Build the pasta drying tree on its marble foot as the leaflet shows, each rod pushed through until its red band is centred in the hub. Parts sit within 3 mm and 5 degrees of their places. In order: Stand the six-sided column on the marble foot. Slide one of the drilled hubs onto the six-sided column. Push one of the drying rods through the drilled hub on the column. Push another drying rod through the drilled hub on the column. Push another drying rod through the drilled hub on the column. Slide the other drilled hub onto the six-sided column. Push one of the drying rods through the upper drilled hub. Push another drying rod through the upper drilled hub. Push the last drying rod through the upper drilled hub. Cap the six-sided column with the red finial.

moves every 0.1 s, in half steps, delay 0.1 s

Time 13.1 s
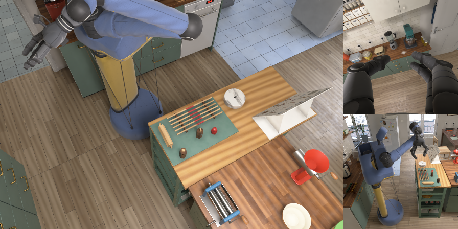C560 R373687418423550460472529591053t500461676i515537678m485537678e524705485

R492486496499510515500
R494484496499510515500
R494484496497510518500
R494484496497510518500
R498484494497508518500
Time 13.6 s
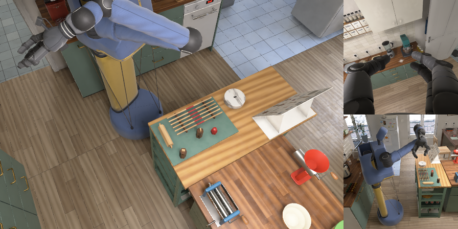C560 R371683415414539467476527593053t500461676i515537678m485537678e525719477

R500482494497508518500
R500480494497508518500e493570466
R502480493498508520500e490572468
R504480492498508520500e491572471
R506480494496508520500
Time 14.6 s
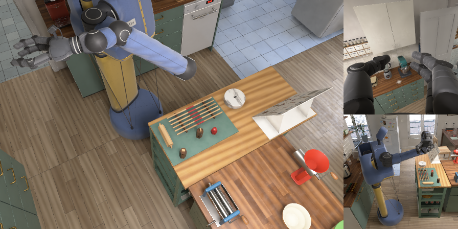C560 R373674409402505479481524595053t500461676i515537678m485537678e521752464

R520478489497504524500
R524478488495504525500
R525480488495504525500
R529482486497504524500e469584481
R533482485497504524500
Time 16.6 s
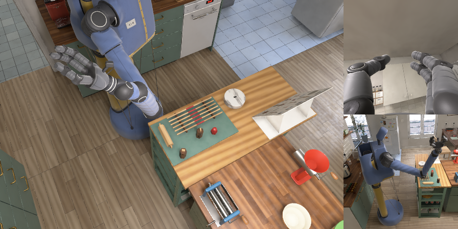C560 R415662394435424491464520591053t500461676i515537678m485537678e476827450

R538500528485492519500e398548476
R539502530485490518500e398542476
R541504531485488518500e398536478
R543508530485488519500e397534478
R543510530485486519500e395528481
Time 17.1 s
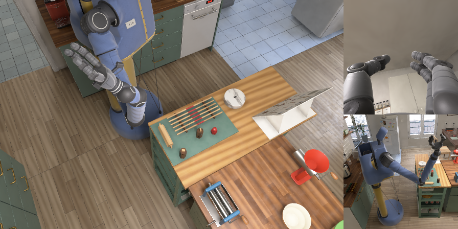C560 R426663400450414497452525584053t500461676i515537678m485537678e450839444

R545514530485484519500e394522483
R547518529485484519500e394518483
R549522528488484521500e395514485
R553526527490484520500e393510488
R553530529490482520500e393502488
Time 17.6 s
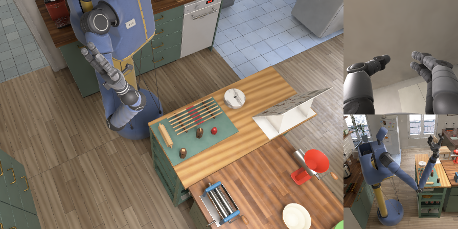C560 R439668407466406502436524573053t500461676i515537678m485537678e422845440

R553536529490480522500e392500490
R553540527492480521500e394496492
R552542525493480523500e397490493
R550546526495478523500e397486493
R548552527497478522500e398480495
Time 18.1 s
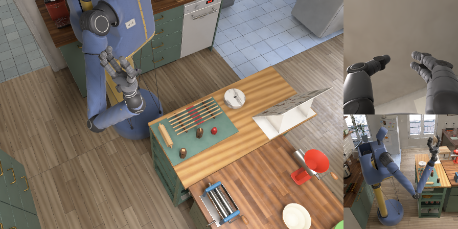C560 R454679413485401504420514558053t500461676i515537678m485537678e394844437

R548556527497478522500e400474494
R548560525497478524500e402470496
R546564525499476523500e405466497
R541566525501476523500e408460496
R538568526502476525500e411456497
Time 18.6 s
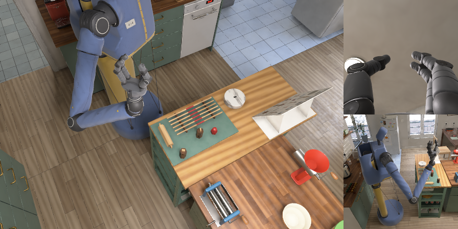C560 R467695419506400505408496539053t500461676i515537678m485537678e368837436

R533572525503476524500e415454496
R531574524505476523500e421448496
R527576525505476523500e423444495
R523578526507476523500e427440496
R521580525510476524500e431436495
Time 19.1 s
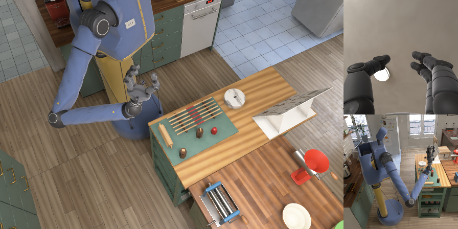C560 R476716424527404504405474516053t500461676i515537678m485537678e346824435

R521580525509476527500e439432494
R521582525509478527500e443430491
R522580522507480529500e451426491
R528582522506480532500e456422487
R538584521501482537500e468418485
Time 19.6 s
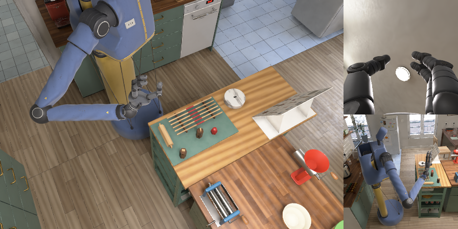C560 R483739430549413504413451493053t500461676i515537678m485537678e330805433

R554590516495486544500e473414481
R570596509487488550500
R578598500481490552500
R573590493478494549500
R561578489480496544500
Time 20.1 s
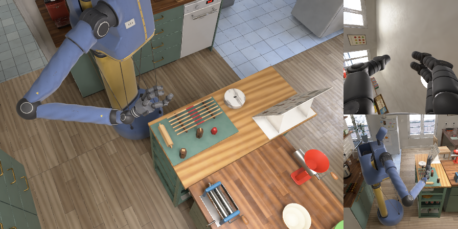C560 R499765433578439516440421487054t500461676i515537678m485537678e325787428

R549564491485498538500
R540550494489500531500e508462485
R534540500493500525500e510466484
R532532500494500521500e510476486
R528528504495500518500e512486490
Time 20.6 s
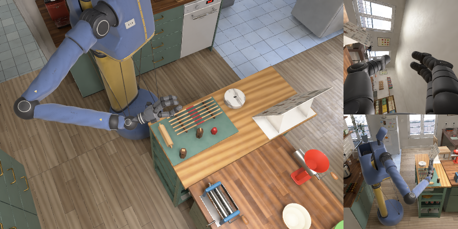C560 R513783431591467523467406496054t500461676i515537678m485537678e328778423

R527526506497500518500e510488491
R525524507497500516500e512490490
R523524507497500516500e512494492
R523526507497500516500e514494491
R521526506497500516500e514492491
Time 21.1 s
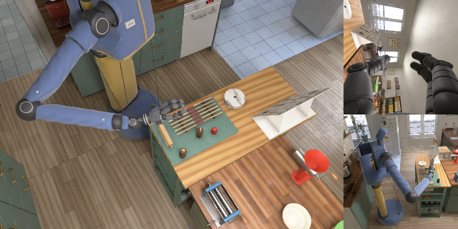C560 R521792431595481524481402499054t500461676i515537678m485537678e332777421

R521524506496498514500e512490490
R519524507497500516500e512488490
R518524505495500516500e510488491
R514526504494500514500e510490493
R514524504494500514500e512490492
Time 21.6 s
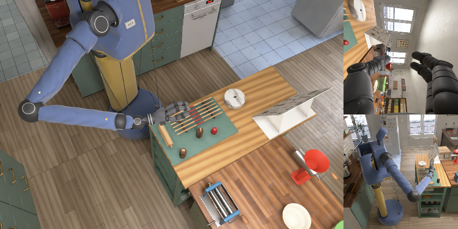C560 R527800432597495525494400502054t500461676i515537678m485537678e336776418

R514526504495500516500e512492492
R513524502495500516500e512492492
R511524503494500514500e512490492
R509524503494500514500e514488491
R507524502494500514500e512486492
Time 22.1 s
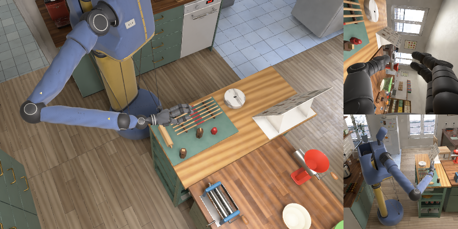C560 R531808432596509525507401507054t500461676i515537678m485537678e340774416

R506522500492500515500e510488493
R506522500492500515500e512488492
R504522501492500515500e512488492
R504520499492500515500e510488493
R501520497492500513500e510486493
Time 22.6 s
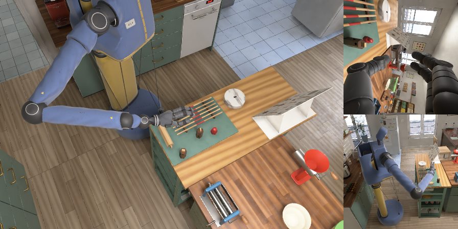C560 R533816431594523524520403513054t500461676i515537678m485537678e343771413

R501520496492500513500e510486493
R500520494492500515500e510486493
R498518494492500515500e508484493
R496518495492502513500e509488495
R496518493492502513500e511488494
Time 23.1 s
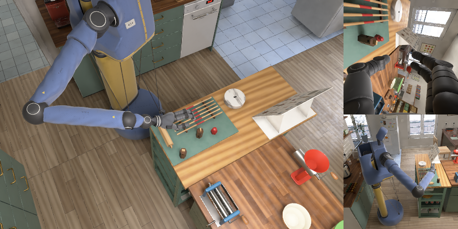C560 R533822429591536522532407520054t500461676i515537678m485537678e346768411

R495516491492500513500e513488494
R494516489490500514500e511488494
R493516490490502514500e511486494
R493512490492502513500e511486494
R490512488492500513500e509486495
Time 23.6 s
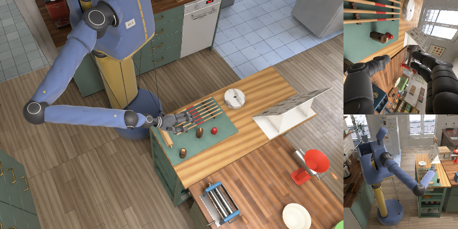C560 R531828426586548518543414527054t500461676i515537678m485537678e349765410

R488512487492500513500e507484496
R489510487490502514500e509486495
R490510488489502512500e509484495
R489510493491500511500e509482495
R490508495494500513500e509488495
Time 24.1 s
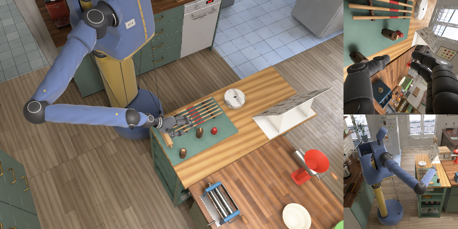C560 R529832422580558513552421533054t500461676i515537678m485537678e352761408

R489508499494500514500e513488494
R490510503494500513500e513486494
R494508508494500513500e517486493
R494510514496500514500e518488492
R496510520498500513500e525490492
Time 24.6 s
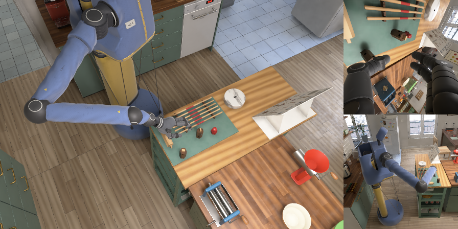C560 R526836421573567509560430538054t500461676i515537678m485537678e355757407

R497508524498500513500e522488491
R495510531498500513500e529486491
R497508537498500513500e530488490
R496508539498498513500e530484490
R496508539498498513500e535484491
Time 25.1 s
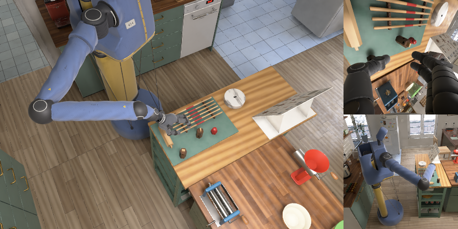C560 R524840427565576508568438539054t500461676i515537678m485537678e362753404

R494508542498500513500e535484491
R493508544499500515500e539484490
R493506542498500513500
R490506541498500513500e535480491
R489506539498500513500e539474492
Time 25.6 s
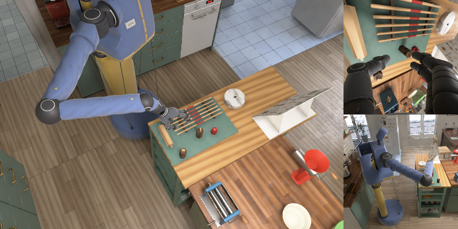C560 R522843437555583507574447540054t500461676i515537678m485537678e372749402

R488504535496500514500e540472494
R486504534496500514500e536478495
R484502530495500512500e532476496
R483502526494500513500e532480496
R482500523493500511500e533478498
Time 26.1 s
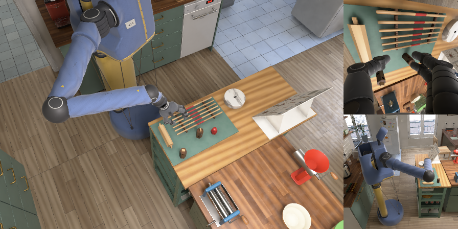C560 R519845446546589504580457542054t500461676i515537678m485537678e383742400

R481500521493500511500e531478498
R481500519493502511500e529478499
R482496516493502511500e529474499
R481496512492502509500e528474502
R482494510492502509500e519474500
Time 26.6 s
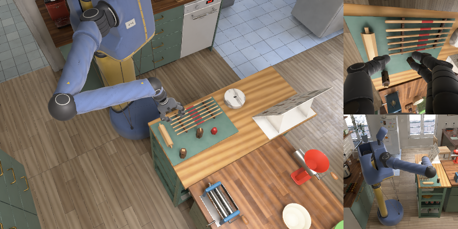C560 R513846450537593498584467543054t500461676i515537678m485537678e391735399

R480496509492500509500e524478503
R480494509492500509500e524476503
R481494506490502507500e521478502
R482494504490502507500e517478501
R482492502492502507500e516478503
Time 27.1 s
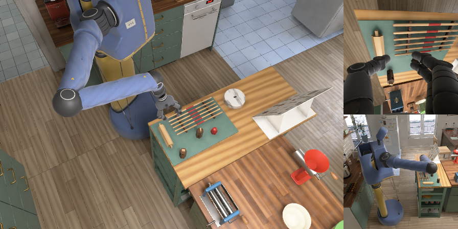C560 R508845451531595490586476544054t500461676i515537678m485537678e398728400

R482490502492502507500e516478503
R483490499492502507500e516478503
R483492499492502507500e516480503
R485490499491502505500e514480504
R485490499491502505500e514484504
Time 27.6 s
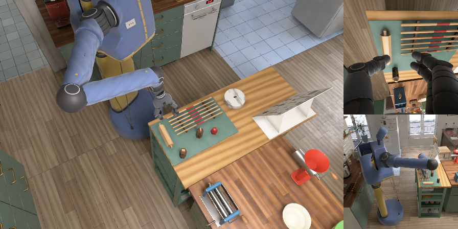C560 R503844450526595483588484544054t500461676i515537678m485537678e404722401

R485490499491502505500e511484503
R484490497491502505500e507482502
R487488498492502502500e506482504
R487490498492502502500e506484504
R486490496493500504500e506486504
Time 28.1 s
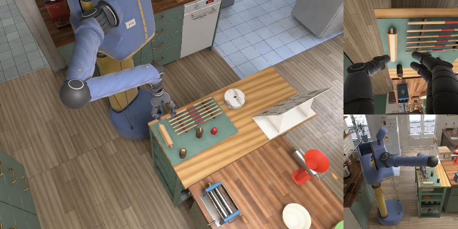C560 R499842448522594476589490544054t500461676i515537678m485537678e408716402

R488490495493500504500e505490503
R491490497492502502500e503486501
R491490497494502502500
R491488497494502502500
R491490499494502502500
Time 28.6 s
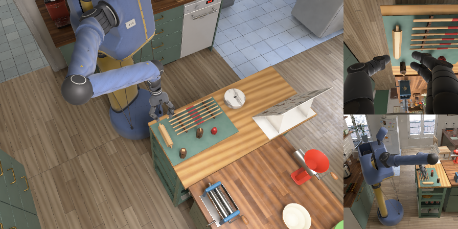C560 R496840446520593470590495544054t500461676i515537678m485537678e411711403

R491492499494500502500e503490503
R491492499495500504500
R494492500
R496492499496502501500
R495492497
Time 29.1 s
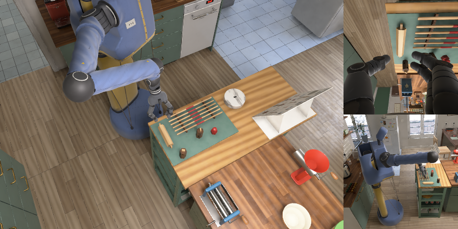C560 R493838445518592466590498543054t500461676i515537678m485537678e413708404

R496492499496500501500
R496494501
R497494503e494496502
R497496503498500501500
R497496503
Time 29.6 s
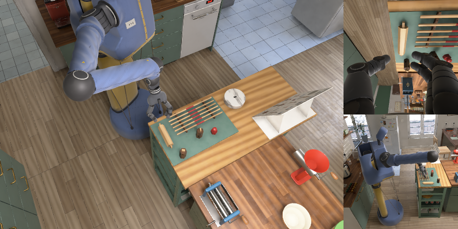C560 R492837443517592464590500543054t500461676i515537678m485537678e414706405

hold
hold
hold
R501514504
R501534504
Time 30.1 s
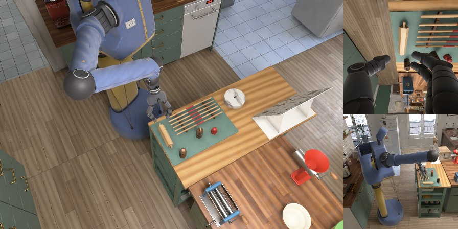C560 R492837443517591463590500543054t500461676i515537678m485537678e415706405

R499558504
R497572505497502499500e521554487
R499574503e522558489
R501568497e505554488
R502552493e493544490
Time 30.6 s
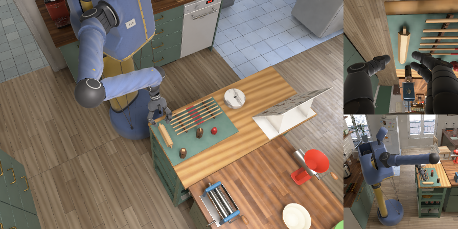C560 R492854443517591463591500542054t500461676i515537678m485537678e422717403

R502532493
R501514497
hold
hold
hold
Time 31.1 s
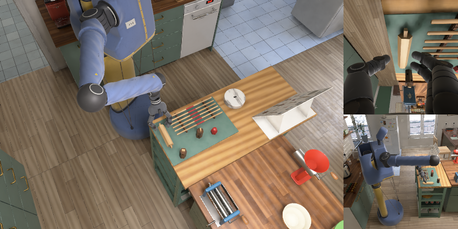C560 R493861442517591463591500542054t500461676i515537678m485537678e423723402

hold
R508512498500498500500e479534492
R515530493e470562486
R516540491500498500500
R516538491500496500500
R512534492e477548493
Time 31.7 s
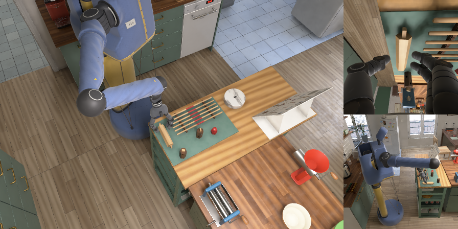C560 R495867440517591463590500543054t500461676i515537678m485537678e421732401

R508530491e462560491
R504526492
R502520493
R501512497
hold
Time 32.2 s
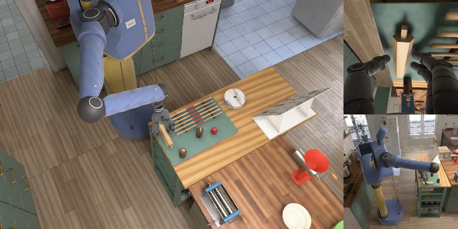C560 R498875437518591463590500544054t500461676i515537678m485537678e418742399

hold
Rt500504500i500496500m500496500
Rt500512500i500488500m500488500
Rt500512500
Rt500502500i500499500m500499500
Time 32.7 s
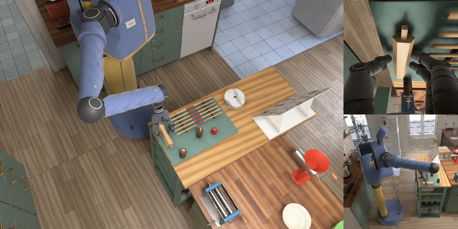C560 R498876437518591463590500544040t500468677i515531678m485531678e418742399

Rt500505498i500497499m500499499
Rt500512495i500491496m500493497
R501496504t500516494i500487496m500489497
R501486504i500487496m500490497
R501474504t500517495i500485496m500488497
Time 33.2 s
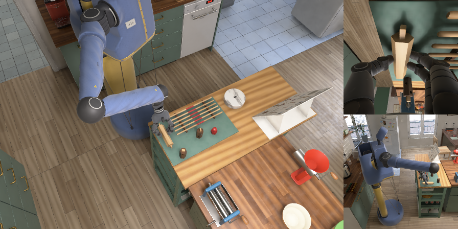C560 R498876436518591463590500544034t500472675i515529677m485527677e418742399

R501462504i500484496
R501452504
R499444504t500515495i500483495m500490497
R499442504t500516495i500483496e479466500
R499450503e484470501
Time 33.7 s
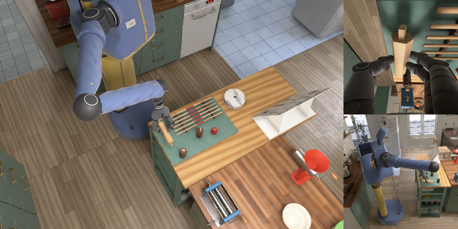C560 R498865437518591464590500544030t500474675i515528677m485524676e415737399

R503462501e485480500
R501478504e492492501
Re494498500
hold
Rt500515495i500485495m500491498
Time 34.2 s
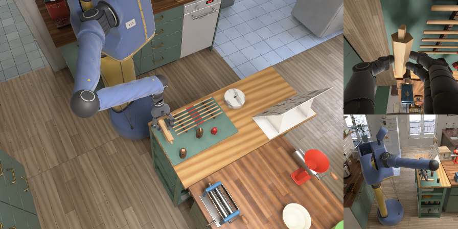C560 R498858437518591463590500544030t500473675i515528678m485524676e414731400

hold
Rt500514495m500492498
hold
Rt500514496i500486496m500493498
R502496506t500513496
R517494513
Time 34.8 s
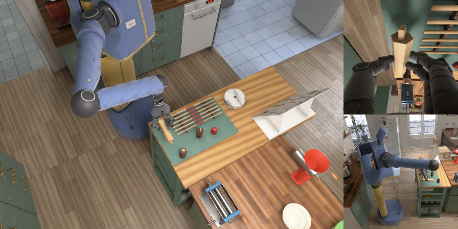C560 R498858437518591463590500544030t500473676i515528678m485524677e415731400

R533488525501502497500
R555482539504506494500t500513496i500487496m500494498
R568476550509508489500e549492509
R578468559515514482500t500512496e538490509
R584462566521522474500e513498502
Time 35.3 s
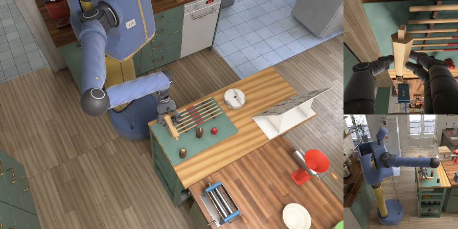C560 R509856444520592466591495541030t500473676i515528678m485524677e426729402

R583460568528528470500e495512497
R582460566536530468500e472520492
R584460566540532466500e470528491
R584462566542532466500e470532491
R588462566543530470500
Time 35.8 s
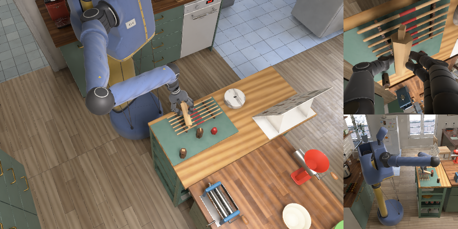C560 R532846462537591484593464511030t500473676i515528678m485524677e430730402

R590464564545530471500
R591468561548530474500e485554492
R592472559551530475500e486556494
R594472558552528477500e494562496
R595476556552526479500
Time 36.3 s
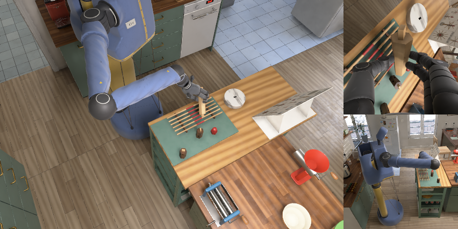C560 R557838479556582506579449466030t500473676i515528678m485524677e431740401

R599480552555524482500e507568502
R600478550556522484500
R601480547556520486500
R603484545558520490500e525584513
R604488542556518491500e536582520
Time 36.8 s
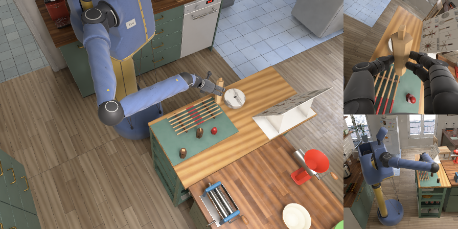C560 R584832494570566530561467428030t500473676i515528678m485524677e438757403

R604492542550514492500e546578525
R600502544541510495500e556570530
R594512539530508497500
R570528530518504496500e541584535
R544540520508502498500e519600534
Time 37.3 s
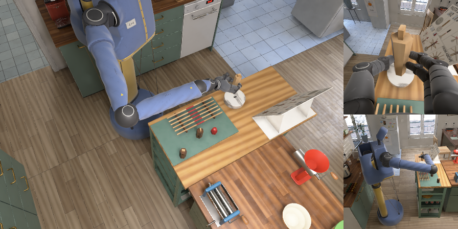C560 R611832506575548545552499414030t500473676i515528678m485524677e453774411

R517540507e498590526
R505530503
R498516501
R501504502499502498500
R501498502
